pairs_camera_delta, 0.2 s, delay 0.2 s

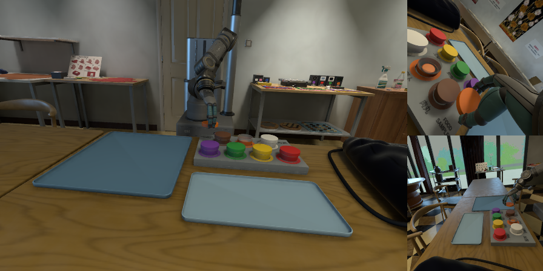R 23 -47 688, -3 95 30, 12 30 -95, 54, tips 13 6 105, 20 73 106, 5 73 105. Base. Camera 299, 4 -93 -36

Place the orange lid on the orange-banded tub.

position x=+108 y=+9 z=-6 rotation rx=-0.3 ry=-14.5 rz=-5.9 grip=-15 thumb thumb_x=+0 thumb_y=+8 thumb_z=+0 index index_x=+0 index_y=-4 index_z=+0 middle middle_x=+0 middle_y=-5 middle_z=+0 | base forward=+0 left=+0 turn_left=+0.0
